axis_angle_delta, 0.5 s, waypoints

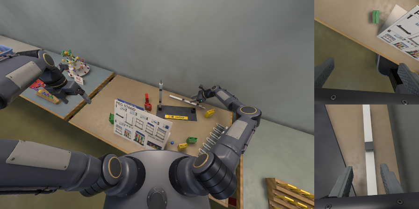R 640 -317 78, 25 58 -78, 91 -41 0, 46. L 371 410 402, 0 0 -100, 0 -100 0, 110. Base. Head 0 54. Camera 46 -1 831, 58 0 -81, 0 -100 0

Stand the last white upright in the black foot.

right position: 0.2 -0.1 -1.3; rotation: 0.95 -0.30 -0.03 1.1
left position: 0.0 0.0 0.0
base: 0.0 0.0 0.0
head: 0.1 0.0
